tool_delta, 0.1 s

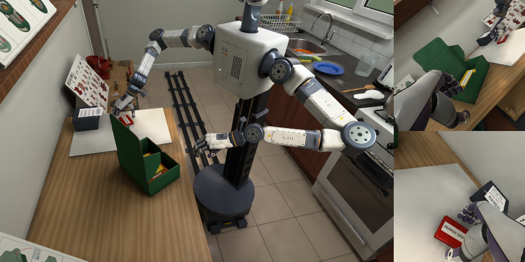R -350 768 1014, 0 100 0, -82 0 -57, 71, tips 15 3 125, 21 89 126, 4 89 125, -12 90 121, -27 84 111. L 62 668 670, -41 91 2, 91 41 -6, 42, tips 15 -18 124, 21 -75 125, 4 -76 125, -13 -76 122, -28 -77 110. Base. Camera 1654, 3 64 77, 100 -5 0

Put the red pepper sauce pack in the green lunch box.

R500501513500500501481t500511500i500489500m500488500r500488500l500495498 L500500500500500500501t500500500i500500500m500500500r500501500l500499500 B500500500
